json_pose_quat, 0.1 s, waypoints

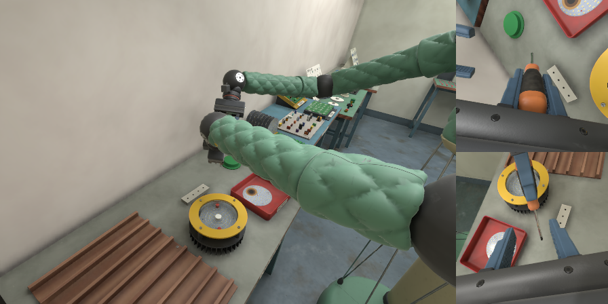R 835 -229 252, 7 71 -70, 100 -10 0, 50. L 850 -133 211, -6 -61 -79, 5 79 -61, 27. Base. Camera 841 551 658, -2 -85 -53, -100 -3 9
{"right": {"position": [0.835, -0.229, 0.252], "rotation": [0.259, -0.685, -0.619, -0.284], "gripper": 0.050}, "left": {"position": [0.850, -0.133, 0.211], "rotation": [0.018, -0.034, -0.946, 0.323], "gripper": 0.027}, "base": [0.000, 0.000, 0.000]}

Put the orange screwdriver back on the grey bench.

{"right": {"position": [0.837, -0.216, 0.240], "rotation": [0.261, -0.688, -0.616, -0.282]}, "left": {"position": [0.846, -0.140, 0.206], "rotation": [0.021, -0.048, -0.934, 0.353], "gripper": 0.000}}
